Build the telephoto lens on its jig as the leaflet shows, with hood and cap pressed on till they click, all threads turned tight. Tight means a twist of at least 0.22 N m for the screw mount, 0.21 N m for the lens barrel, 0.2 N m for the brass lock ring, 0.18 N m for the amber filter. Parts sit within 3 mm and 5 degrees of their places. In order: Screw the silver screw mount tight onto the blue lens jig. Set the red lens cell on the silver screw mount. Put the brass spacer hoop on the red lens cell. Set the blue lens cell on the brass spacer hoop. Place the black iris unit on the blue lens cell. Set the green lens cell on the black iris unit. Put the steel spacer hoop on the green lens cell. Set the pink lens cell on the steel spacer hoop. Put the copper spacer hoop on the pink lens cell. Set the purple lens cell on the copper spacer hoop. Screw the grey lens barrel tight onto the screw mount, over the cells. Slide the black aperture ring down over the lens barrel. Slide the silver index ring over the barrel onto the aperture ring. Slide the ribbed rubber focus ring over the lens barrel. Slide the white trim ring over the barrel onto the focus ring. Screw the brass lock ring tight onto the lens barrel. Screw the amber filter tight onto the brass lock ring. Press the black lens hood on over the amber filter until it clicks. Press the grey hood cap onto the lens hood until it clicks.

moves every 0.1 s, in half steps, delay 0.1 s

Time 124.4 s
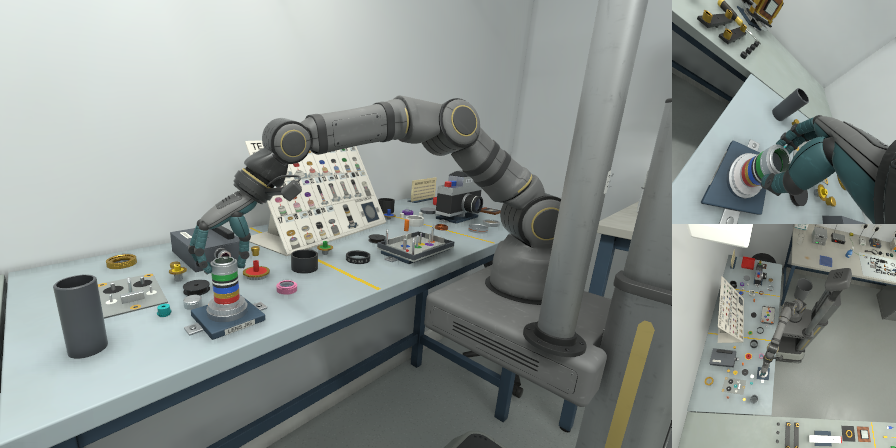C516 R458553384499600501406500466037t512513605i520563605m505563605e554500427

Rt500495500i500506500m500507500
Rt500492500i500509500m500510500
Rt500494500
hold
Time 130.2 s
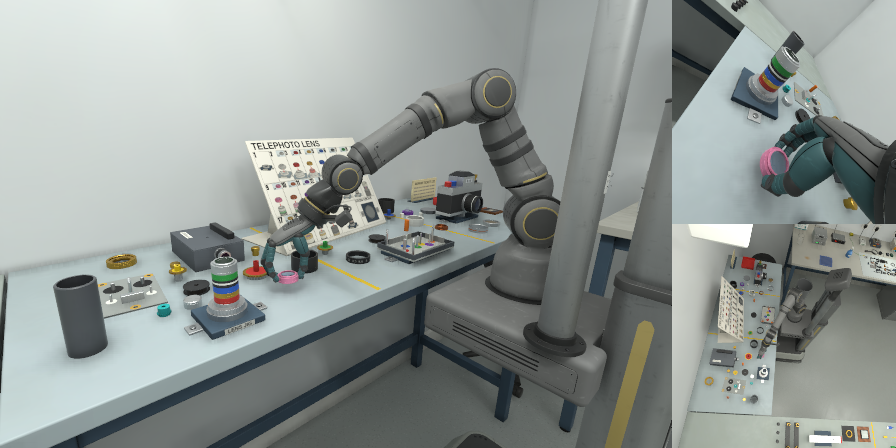C516 R479564410500600500402500482033t512513604i520559605m505559605e574485435

R464396454
R451408437
R439430421
R432452410
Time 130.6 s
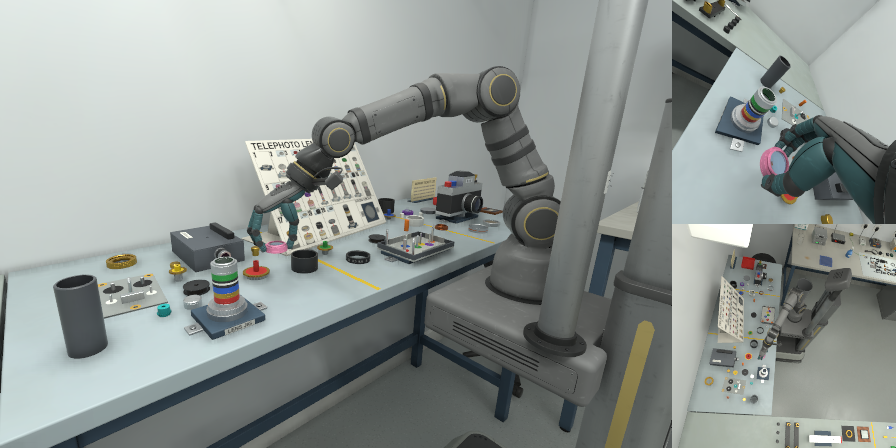C516 R472548402500600500402500482033t512513604i520559605m505559605e570487432

R432470410
R435484416
R451492437
R472496463
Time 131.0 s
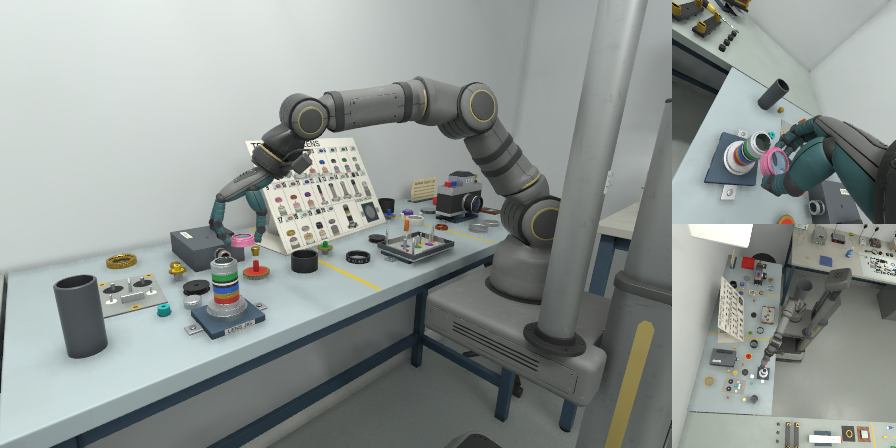C516 R462543389501600500402501482033t512513604i520559605m505559605e560494426

R489496485
hold
hold
hold
